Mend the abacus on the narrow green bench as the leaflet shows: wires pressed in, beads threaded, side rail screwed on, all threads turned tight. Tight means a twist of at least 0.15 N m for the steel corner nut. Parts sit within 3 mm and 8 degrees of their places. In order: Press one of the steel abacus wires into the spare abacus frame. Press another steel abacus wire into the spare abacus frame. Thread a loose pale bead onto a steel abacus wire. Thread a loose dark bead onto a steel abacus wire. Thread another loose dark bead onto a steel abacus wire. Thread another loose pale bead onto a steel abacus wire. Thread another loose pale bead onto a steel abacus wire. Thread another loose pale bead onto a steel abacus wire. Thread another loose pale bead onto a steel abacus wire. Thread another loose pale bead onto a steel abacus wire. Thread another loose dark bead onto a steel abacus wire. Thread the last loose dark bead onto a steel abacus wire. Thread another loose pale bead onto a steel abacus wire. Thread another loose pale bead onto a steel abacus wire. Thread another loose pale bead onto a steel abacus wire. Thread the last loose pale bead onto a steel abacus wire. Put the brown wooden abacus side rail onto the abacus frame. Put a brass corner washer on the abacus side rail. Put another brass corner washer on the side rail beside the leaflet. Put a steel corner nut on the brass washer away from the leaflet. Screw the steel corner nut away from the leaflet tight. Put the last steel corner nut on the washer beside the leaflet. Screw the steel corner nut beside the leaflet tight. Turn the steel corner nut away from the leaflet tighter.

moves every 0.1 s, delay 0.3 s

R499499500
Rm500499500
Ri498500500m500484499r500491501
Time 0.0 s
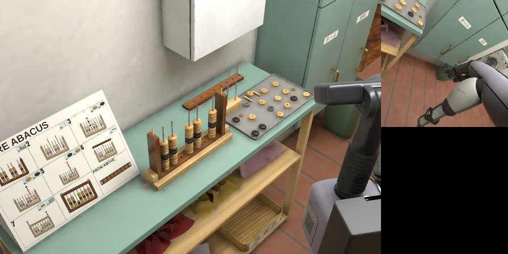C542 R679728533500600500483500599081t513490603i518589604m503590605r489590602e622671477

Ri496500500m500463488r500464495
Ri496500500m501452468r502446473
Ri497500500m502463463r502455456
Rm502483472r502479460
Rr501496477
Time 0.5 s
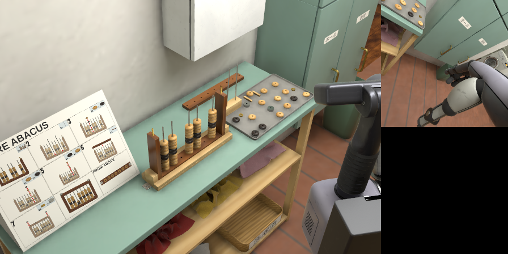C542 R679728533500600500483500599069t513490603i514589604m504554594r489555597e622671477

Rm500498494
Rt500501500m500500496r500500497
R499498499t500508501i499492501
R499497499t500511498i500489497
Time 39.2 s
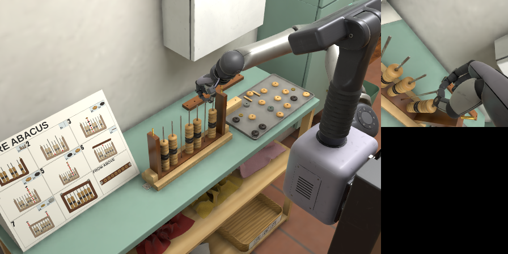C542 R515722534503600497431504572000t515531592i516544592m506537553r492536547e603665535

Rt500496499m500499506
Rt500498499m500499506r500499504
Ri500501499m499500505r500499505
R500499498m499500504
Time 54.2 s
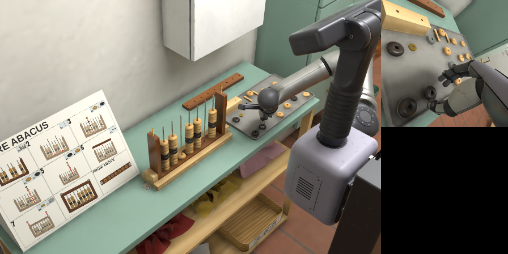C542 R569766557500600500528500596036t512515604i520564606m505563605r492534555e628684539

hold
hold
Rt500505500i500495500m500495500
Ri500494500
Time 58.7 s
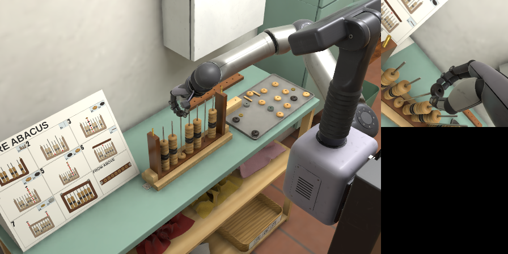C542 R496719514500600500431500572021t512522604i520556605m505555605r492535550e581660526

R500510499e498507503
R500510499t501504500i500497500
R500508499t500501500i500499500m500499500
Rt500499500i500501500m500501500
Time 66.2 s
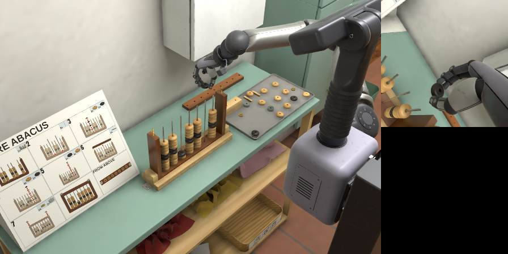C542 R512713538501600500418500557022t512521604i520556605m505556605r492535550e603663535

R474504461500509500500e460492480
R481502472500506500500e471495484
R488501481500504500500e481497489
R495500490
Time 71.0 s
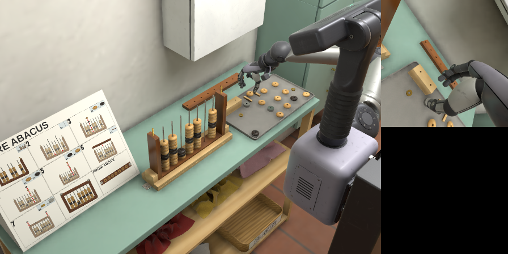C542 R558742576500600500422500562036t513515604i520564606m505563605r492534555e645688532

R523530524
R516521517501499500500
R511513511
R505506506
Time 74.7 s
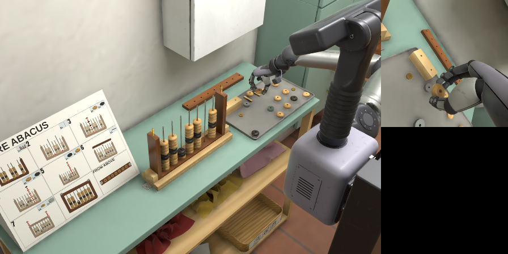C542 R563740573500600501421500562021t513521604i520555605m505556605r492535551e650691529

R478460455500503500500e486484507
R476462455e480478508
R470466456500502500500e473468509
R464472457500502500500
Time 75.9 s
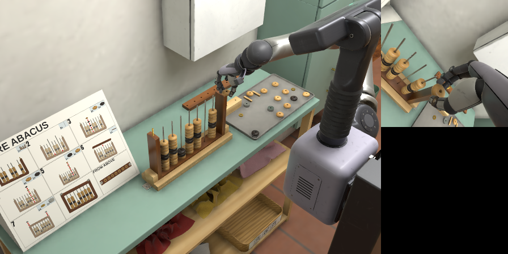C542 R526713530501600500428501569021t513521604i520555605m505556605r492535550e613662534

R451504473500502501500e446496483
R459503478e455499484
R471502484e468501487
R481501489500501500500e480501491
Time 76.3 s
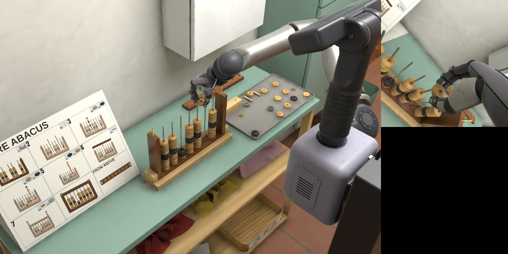C542 R506714519501600500429501571021t513521604i520555605m505556605r492535550e591659529

R491501494t500503500i500498500m500498500
hold
R499499499501500501500t500504500r500500501
R500499499
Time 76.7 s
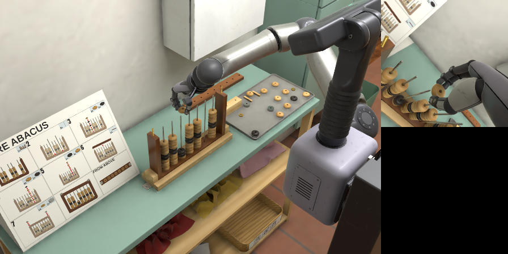C542 R496715514501600500430501572021t513521604i520555605m505556605r492535550e582659526

hold
R500500499500500500500
R500502499t500503499i500499499m500499499
R500505499t500502499r500500501
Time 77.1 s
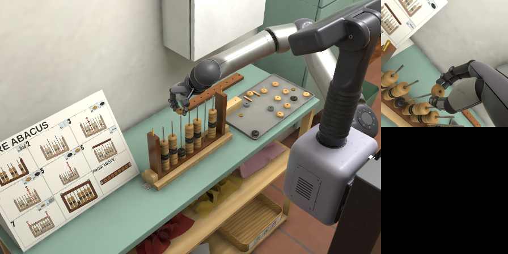C542 R496715514500600500430500572022t513521605i520555605m505556605r492535551e582659525

R500507498i500499500
R500508498t500504499i500498500m500498499
R500507499
R501508499
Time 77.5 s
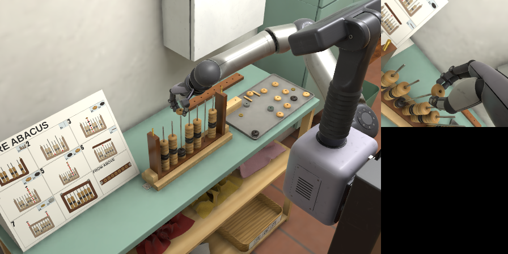C542 R496717514500600500431500572022t513521604i520555605m505556605r492535551e581659526

R501509499
R500510499
R500510499
R500510499t501503500m500499500r500500499
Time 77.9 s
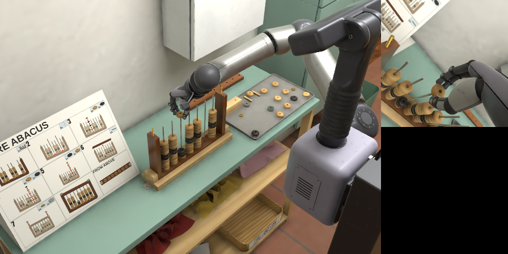C542 R496720514500600500430500572022t513521604i520555605m505556605r492535552e581660526

R500508499t500501500i500499500r500500499
Rt500499500i500501500m500501500r500500501
R500497499t500498500i500502500m500502500r500500501
R500489499t500497500i500504500m500504500
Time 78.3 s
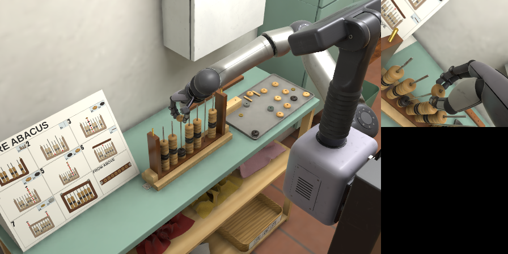C542 R496724514500600500431500572022t513521604i520555605m506556605r492535551e580661526

R502479500t500495500i500505500m500505500e506495501
R505473501t500496500i500507500m500505500r500499501
R513475505500503500500r500499502
R523483508500506500500r500499503
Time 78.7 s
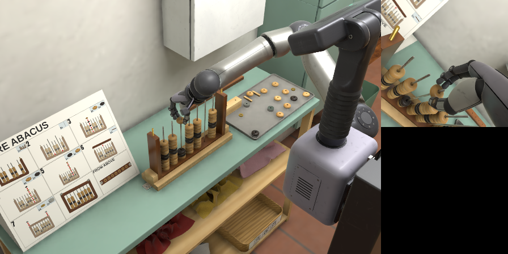C542 R496722514500600500430500572027t513519604i520557605m506559605r492535552e581660526

R536491513500511500500
R547496517500514500500e538496510
R556498521500517499500e545499512
R561500523500519499500e549502512
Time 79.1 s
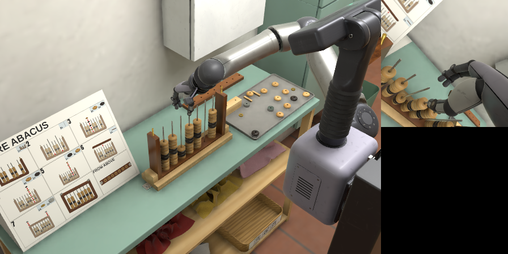C542 R501715516500600500434500575035t513515604i520563605m506563605r492534554e588657527

R562502525500519499500e551504510
R561506526500520500500e551509509
R558512529500519499500e549515508
R555519531500520499500e546520507
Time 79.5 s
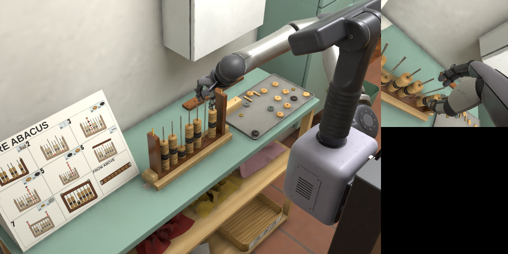C542 R521714524500600500451500587035t513515604i520563605m506563605r492534555e605657531

R551527533500519499500e541524506
R547532534500520499500e537527505
R543536535500519499500e533529504
R541538535501519499500e529530503
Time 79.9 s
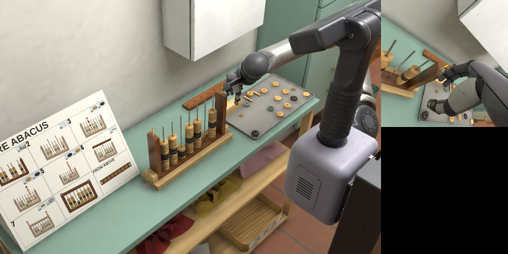C542 R542719534499600500473500596035t513515604i520563605m506563605r492534555e622664534

R540539535501519500500e528530501
R540540535501519500500e526529499
R540540536500519500500e523529497
R540539536500519499500e521526496
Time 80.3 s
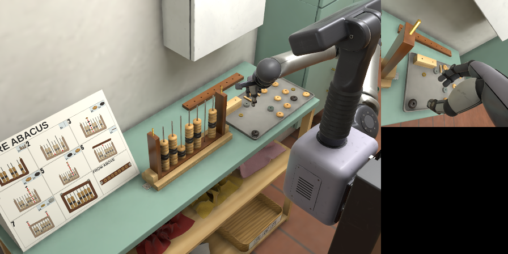C542 R558732547500600500496500600035t513515604i520563605m506563605r492534555e634674535

R539539535501519499500e518524496
R539538534501519500500
R535535531501517500500
R531530527500515500500
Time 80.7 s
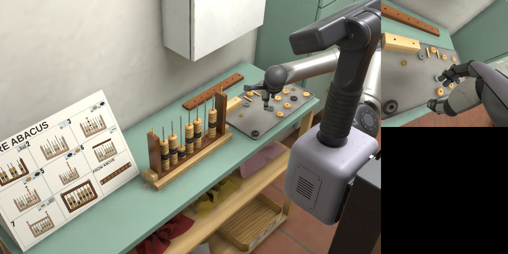C542 R572746560500600499520501598035t513515604i520563605m506563605r492534555e642684534

R522522520500511500500
R514513513501507500500
R507506506
hold
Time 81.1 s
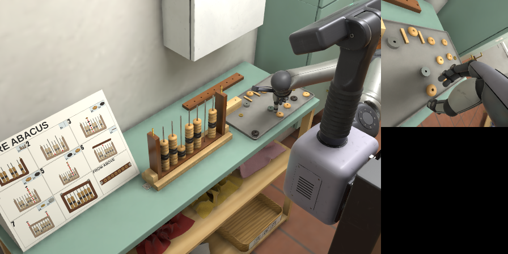C542 R585760572500600499541501591035t513515604i520563605m506563605r492534555e645689533

R500500499500501499500
hold
hold
hold
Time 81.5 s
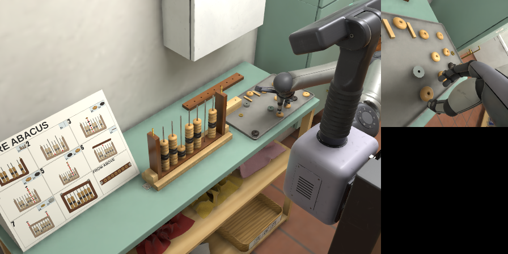C542 R587761574500600500543500590035t513515604i520563605m506563605r492534555e645689533

R499502500
R498507500
R498513500
R497518499
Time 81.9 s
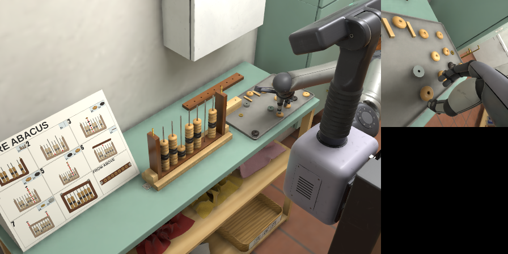C542 R587762574500600500544500590035t513515604i520563605m506563605r492534555e644689533

R498516499
R499512499
R500506499
hold
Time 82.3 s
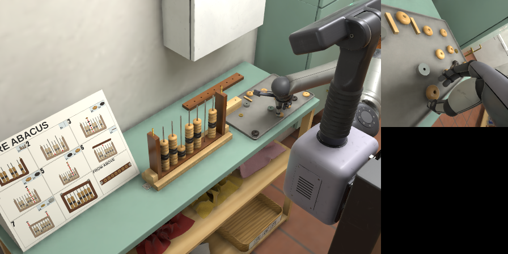C542 R587767574501600500544500590035t513515604i520563605m506563605r492534555e641688535

hold
Rt500505500i500495500m500496500
Rt500506500m500495500
Ri500495500
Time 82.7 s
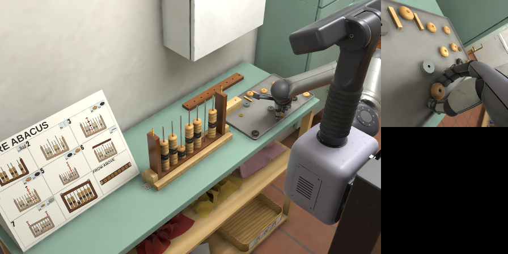C542 R587769573501600500544500590035t513515604i520563605m506563605r492534555e640688535

Rt500505500i500496500m500495500
Ri499498500m500499500
Rt500505499i499497499m500498499r500500498
R499499500t500506498i499496499m500497499
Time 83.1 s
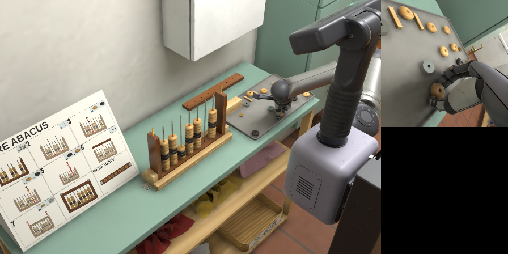C542 R587769573501600500544500590024t513521604i520558605m506558605r492534555e640688535

R499494500r500500497
R499488499t500505499
R498477498r500500498
R495469495500499500500r500501498
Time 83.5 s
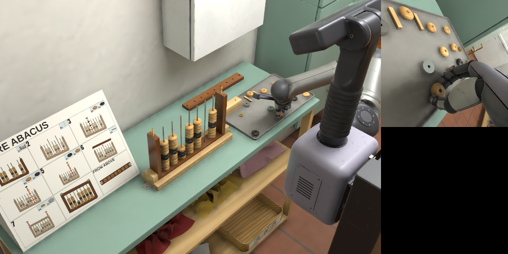C542 R587769574501600500544500590022t513523604i520556605m506557605r492534553e640688535

R488464490500494500500
R480464484500488500500
R472463476500483500500
R466462471500480500500
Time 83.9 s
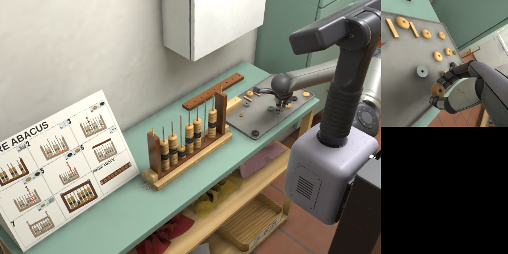C542 R585759572500600500542500591022t513522604i520556605m506557605r492535550e643687533

R461461469500478500500
R460461468500477500500
R460460467500477500500
R460460467500477500500e483479502
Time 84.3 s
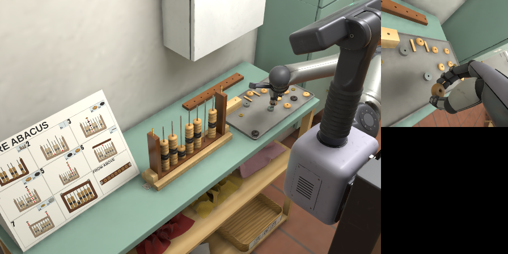C542 R574746563500600500520500598022t513522604i520556605m506557605r492535550e642683533

R460460467499477500500e481478501
R460461468499477500500e479476500
R460461468499477500500e478473498
R459461468500478500500e476474498
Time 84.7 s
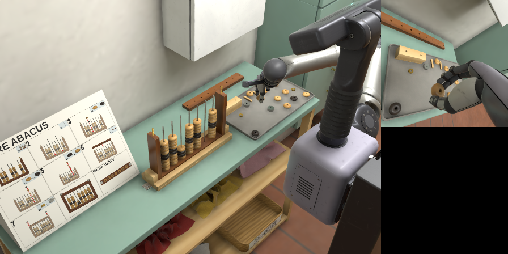C542 R559732552500600501492500600022t513522604i520556605m506557605r492535550e636675534

R455465469500478500500
R451471471500477500500
R446481476500477500500
R443490481500478501500
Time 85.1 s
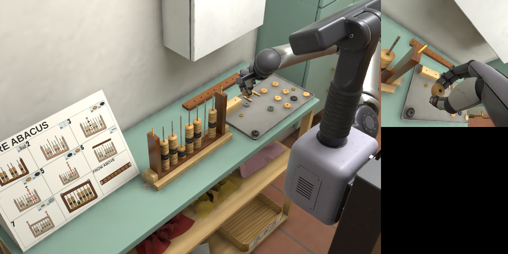C542 R542717540501600500461500592022t513522604i520556605m506557605r492535550e627666533

R446498487500480501500
R453504491499483501500e465501502
R465506495500487500500e474505503
R477506498500492500500
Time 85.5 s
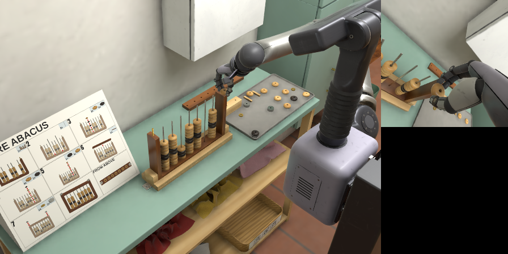C542 R525713534501600500440500580022t513522604i520556605m506557605r492535550e612659532

R489504500500496501500
R496502499
hold
hold
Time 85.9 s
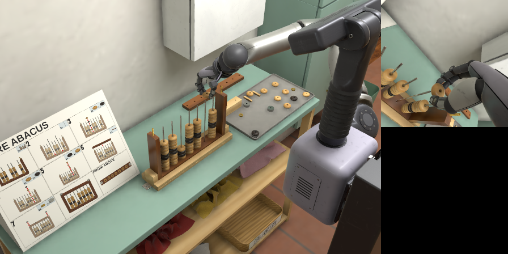C542 R515715533501600500431500572022t513522604i520556605m506557605r492535550e605660533

hold
R500502498
R500505497
R500507497
R500508498
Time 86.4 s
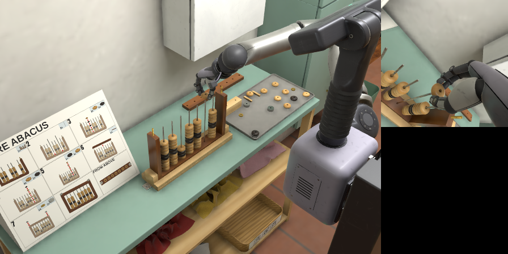C542 R515716533500600500431500572022t513522604i520556605m506557605r492535550e605661533

R500508499
R500508499
R500509499
R500510499i500498500m499497499r500500499
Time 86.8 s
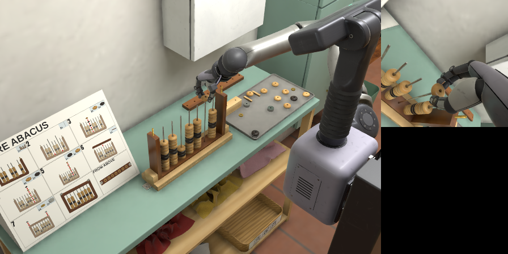C542 R515719533500600500431500572022t513522604i520556605m506557605r492535550e604661534

R500511499
R500510499t500504500i500499500m500498500
R499507499t500501500m501499500
Rt500499500i500501500m501501500r500500501
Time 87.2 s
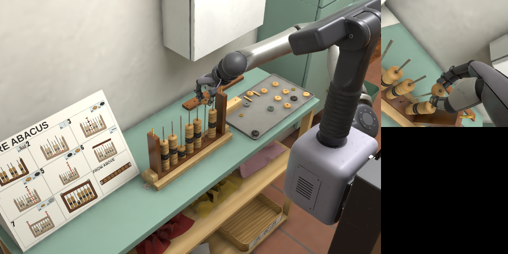C542 R515723533500600500431500572021t513522604i520556605m505557605r492535549e604662534

R500497498t500498500i500502500m500502500
R500489499t500497500i500504500m500504500
R501479500t500495500i500505500m500505500
R503473503t500495500i500505500r500499502
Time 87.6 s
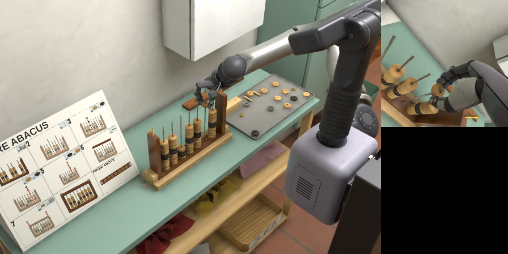C542 R515724533500600500431500572024t512521605i520557605m506558605r492535550e603663534

R509476508r500499504
R517483515500502499500i500502500e521503502
R527491525500503499500r500500503
R535497534500505500500
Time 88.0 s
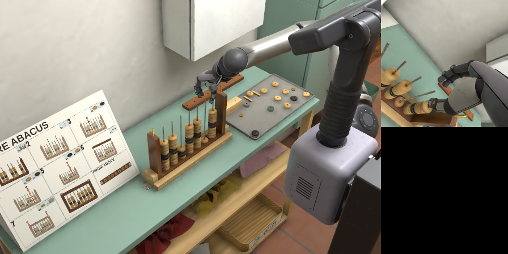C542 R516716534500600500431500572034t512516605i520562605m506563605r492534552e606660533

R543503539500505500500
R547509541500506500500
R549515539501506500500e547528501
R549522537501506499500e545533499
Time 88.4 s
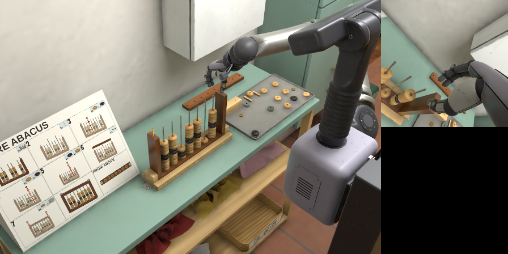C542 R528715545500600500435500576035t512516605i520563605m506563605r492534555e619665535

R548528532500506499500
R548533530500506499500
R547536527500506500500
R547537526500506500500
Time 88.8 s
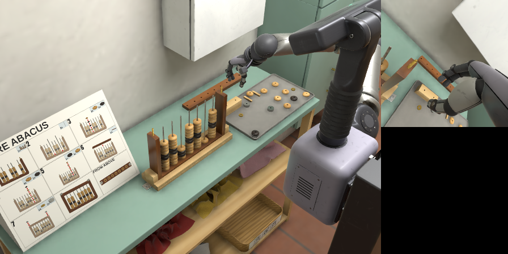C542 R546722559500600500440500580035t512516605i520563605m506563605r492534555e636675534

R547538526500506500500
R547538526501506499500
R547538526501507499500
R547538526500507500500
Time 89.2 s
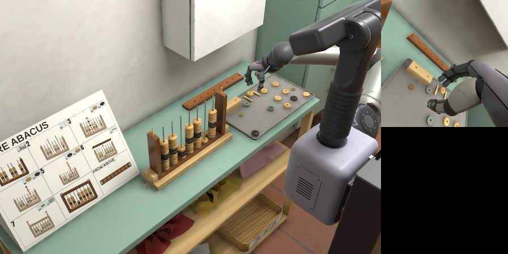C542 R563735568499600499446500584035t512516605i520563605m506563605r492534555e649689530

R547538526500506500500
R546537526500506500500
R541533523501505499500
R535528519501505499500
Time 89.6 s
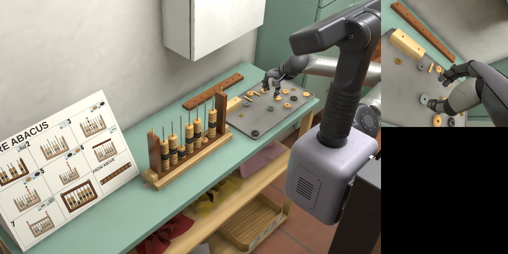C542 R580749578500600500453500588035t512516605i520563605m506563605r492534555e658700522

R526520514
R517513509500503500500
R508506505
hold
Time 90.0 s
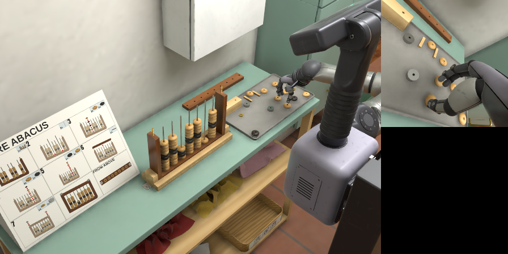C542 R594760585500600500458500591035t512516605i520563605m506563605r492534555e662705518

R500500500
hold
hold
R499503499
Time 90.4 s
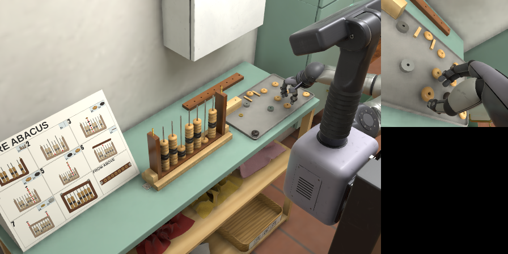C542 R596761587500600500460500591035t512516605i520563605m506563605r492534555e662705517

R499507499
R500513500
R500517500
R500517500
R499513499
hold
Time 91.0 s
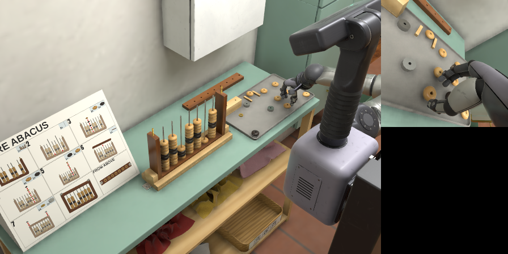C542 R596766587500600500460500592035t512516605i520563605m506563605r492534555e662705518

hold
hold
Rt500505500i500495500m500496500
Rt500506500m500495500
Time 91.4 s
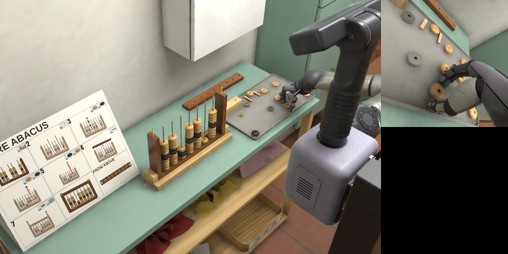C542 R596769587500600500460500591035t512516605i520563605m506563605r492534555e661704519

Ri500494500m500495500
Rt500501500i500499500m500499500
Rt501505499i500497499m500498499
Rt501506498i500496499m500497499r500500498
hold
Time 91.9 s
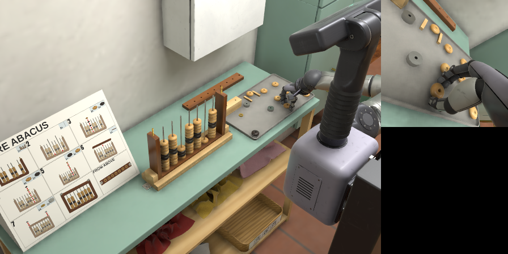C542 R596769587500600500460500591025t512520605i520558606m506558605r492534555e661704519

R499494500t500504499r500500497
R499488499
R498477498r500500498
R495469496r500500498
